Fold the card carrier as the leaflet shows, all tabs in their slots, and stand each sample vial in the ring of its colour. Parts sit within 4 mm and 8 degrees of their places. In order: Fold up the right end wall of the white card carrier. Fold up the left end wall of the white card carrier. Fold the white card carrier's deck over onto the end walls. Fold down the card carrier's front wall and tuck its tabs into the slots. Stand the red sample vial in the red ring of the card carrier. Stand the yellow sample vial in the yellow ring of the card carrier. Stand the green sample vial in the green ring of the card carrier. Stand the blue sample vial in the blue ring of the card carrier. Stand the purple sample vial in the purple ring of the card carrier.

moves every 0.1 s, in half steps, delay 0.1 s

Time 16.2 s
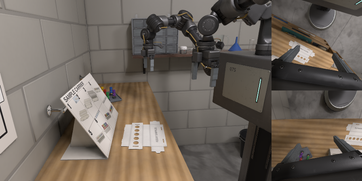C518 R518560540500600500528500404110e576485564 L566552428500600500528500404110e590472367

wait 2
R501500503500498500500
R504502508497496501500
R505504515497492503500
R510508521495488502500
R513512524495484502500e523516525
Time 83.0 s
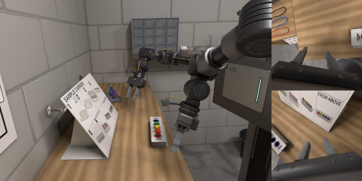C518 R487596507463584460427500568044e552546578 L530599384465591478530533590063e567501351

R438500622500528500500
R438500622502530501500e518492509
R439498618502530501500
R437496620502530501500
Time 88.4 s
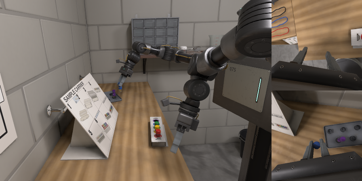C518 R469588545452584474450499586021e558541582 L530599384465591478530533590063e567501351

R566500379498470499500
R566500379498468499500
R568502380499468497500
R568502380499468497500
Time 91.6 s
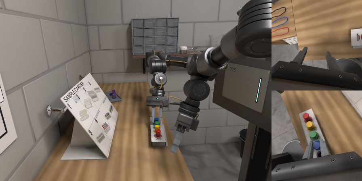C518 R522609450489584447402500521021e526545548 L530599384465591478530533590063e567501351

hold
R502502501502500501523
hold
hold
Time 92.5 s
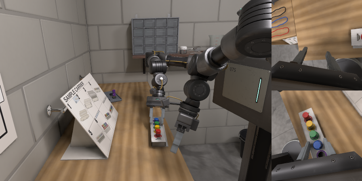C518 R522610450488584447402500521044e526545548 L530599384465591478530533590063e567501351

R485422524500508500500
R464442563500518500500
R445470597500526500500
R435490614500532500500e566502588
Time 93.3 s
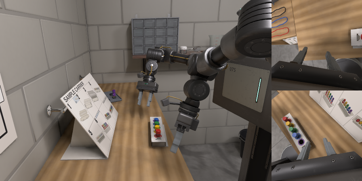C518 R505596479474584452412500548044e543540570 L530599384465591478530533590063e567501351

R431500618502534501500
R433500618502534501500
R433500618500536500500
R433500618500536500500
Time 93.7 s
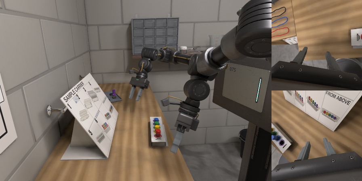C518 R491596502464584459426500567044e553543579 L530599384465591478530533590063e567501351

R433500618502536501500e524498515
R433500618502536501500
R433498618502536501500
R433498618502534501500
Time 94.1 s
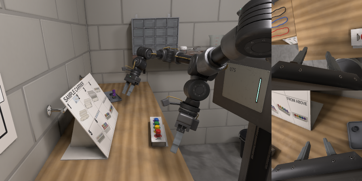C518 R478596527455584470444501583044e559543582 L530599384465591478530533590063e567501351

R433498618501534503500
R432500620501534503500
R433500618502534501500
R435498614502534501500
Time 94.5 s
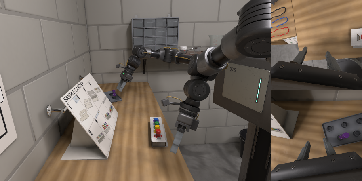C518 R465596551449584481465501594044e558544582 L530599384465591478530533590063e567501351

R445506597502528501500
R458518574502522501500
R474522542502514501500
R487518517
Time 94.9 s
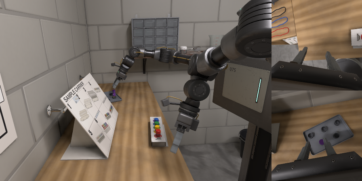C518 R454598571447584491484501599044e552543577 L530599384465591478530533590063e567501351

hold
hold
hold
hold
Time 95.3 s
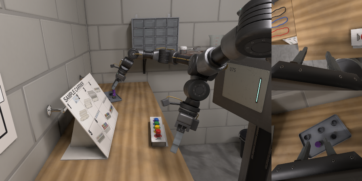C518 R452600573446584493487500599044e551544576 L530599384465591478530533590063e567501351

R498524499e505504504
R501544498e503510503
R501546498
R500532500
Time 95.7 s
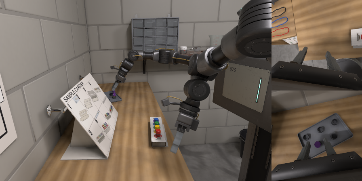C518 R452605573446584493487500599044e551545577 L530599384465591478530533590063e567501351

R500516500
hold
hold
hold
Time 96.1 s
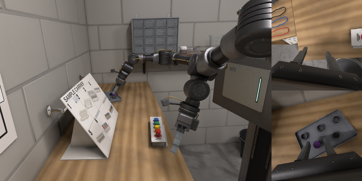C518 R452609573446584493487500599044e551546577 L530599384465591478530533590063e567501351

hold
R500500500500500500472
hold
hold
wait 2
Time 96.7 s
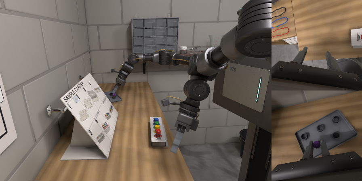C518 R452609573446584493487500599022e551547577 L530599384465591478530533590063e567501351

hold
R500490500500500500492
R500474500
R506448489500496500500
R517424470500492500500
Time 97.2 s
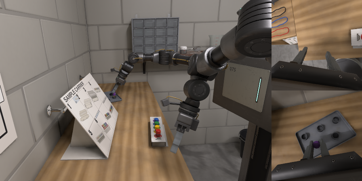C518 R452607573446584493487500599021e551546577 L530599384465591478530533590063e567501351

R535426440500484500500
R555456409500474500500
R567484388500466500500
R569498382498464499500
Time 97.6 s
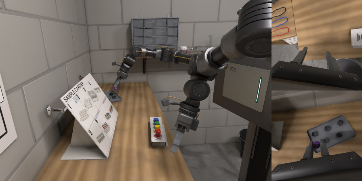C518 R459595563447584488477499597021e555543580 L530599383465591478530533590063e567501351

R569500381499462497500
R571500381499462497500
R574498380498462499500
R573500382498462499500e503494499
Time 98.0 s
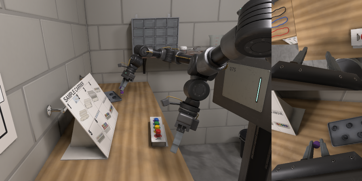C518 R472594539452584475453499588021e560544583 L530599384465591478530533590063e567501351

R574500380498462499500e494488493
R574498380499462497500e484488490
R574500380499462497500
R574500380499462497500
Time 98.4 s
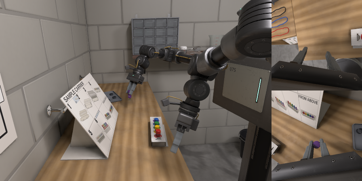C518 R487594516459584464433499574021e559542582 L530599384465591478530533590063e567501351

R574500380498462499500
R573498382498462499500
R573498382498462499500
R575500383501462498500
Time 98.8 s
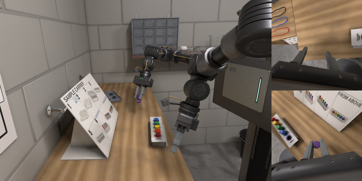C518 R501593493470584455416500554021e552541577 L530599384465591478530533590063e567501351

R574500385501464498500e437478440
R574502386498464499500
R560510405498470499500
R544524431498478499500
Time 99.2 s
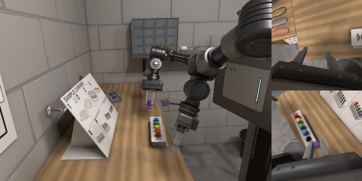C518 R516594470483584449405500532021e539537565 L530599384465591478530533590063e567501351

R527528461500488500500
R513522483
R504510495
hold
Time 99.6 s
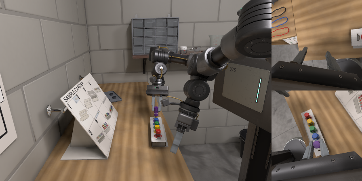C518 R523598460488584447402500522021e533539557 L530599384465591478530533590063e567501351

hold
R498504499
R497512497
R499524497
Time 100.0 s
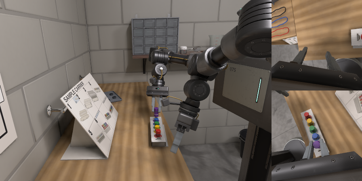C518 R522599460488584447402500522021e533539557 L530599384465591478530533590063e567501351

R500532500
R500540500
R502540501
R500532500
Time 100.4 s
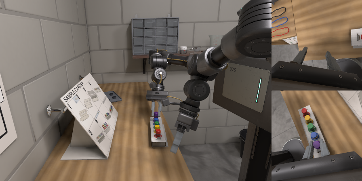C518 R522606459488584447402500522021e532543557 L530599384465591478530533590063e567501351

R500518500
R500508500
hold
hold
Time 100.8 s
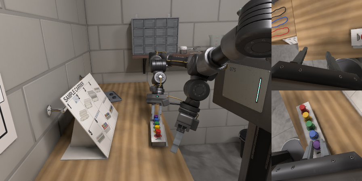C518 R522610459488584447402500522021e532546557 L530599384465591478530533590063e567501351

R500500500500500500523
hold
hold
hold
R500492500
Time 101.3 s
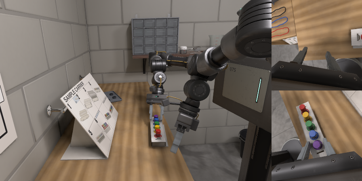C518 R522610459488584447402500522044e532546557 L530599384465591478530533590063e567501351

R500456500e503464503
R500416500
R503396499
R503404499
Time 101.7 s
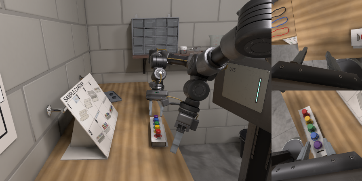C518 R522601460488584447402500522044e532540557 L530599384465591478530533590063e567501351

R500440500
R498476499
hold
hold
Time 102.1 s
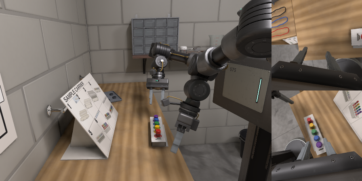C518 R522588459488584447402500522044e534533557 L530599384465591478530533590063e567501351

hold
hold
hold
hold
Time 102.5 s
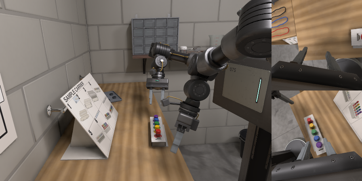C518 R522588459488584447402500522044e533533557 L530599384465591478530533590063e567501351

hold
hold
hold
hold
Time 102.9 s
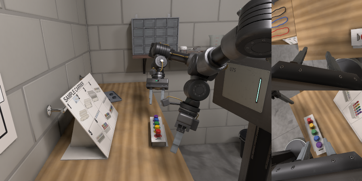C518 R522588459488584447402500522044e533533557 L530599384465591478530533590063e567501351

done
